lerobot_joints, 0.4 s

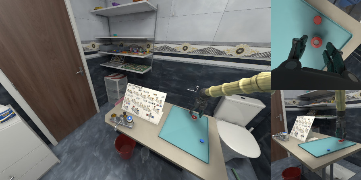R joints 132 43 7 88 -47 -48 26, 756 -570 76, 1 0 -100, -36 -93 -1, 60. Torso joints 630. Base. Camera 140 -1 703, 86 0 -51, 0 -100 0
{"j1.pos": 132.1, "j2.pos": 43.5, "j3.pos": 7.1, "j4.pos": 88.0, "j5.pos": -47.2, "j6.pos": -47.8, "j7.pos": 26.3, "grip.pos": 54, "t1.pos": 630.4, "forward.pos": 0.0, "left.pos": 0.0, "turn_left.pos": 0.0}

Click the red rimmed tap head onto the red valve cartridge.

{"j1.pos": 128.5, "j2.pos": 43.6, "j3.pos": 7.6, "j4.pos": 87.5, "j5.pos": -47.8, "j6.pos": -45.0, "j7.pos": 26.6, "grip.pos": 54, "t1.pos": 629.4, "forward.pos": 0.0, "left.pos": 0.0, "turn_left.pos": 0.0}
